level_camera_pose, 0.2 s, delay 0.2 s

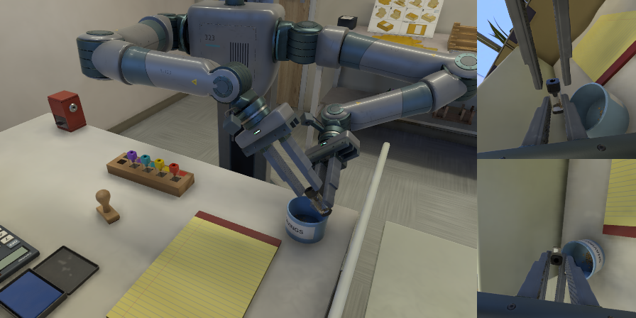R 142 400 515, 61 72 -33, -61 69 40, 34. L 176 434 506, -30 27 -91, -60 69 40, 21. Base. Camera 531, 0 54 84, 100 -1 0
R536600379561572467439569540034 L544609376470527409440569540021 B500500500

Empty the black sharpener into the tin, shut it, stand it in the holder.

R537601378561572467439569540034 L544609377470528409440569540000
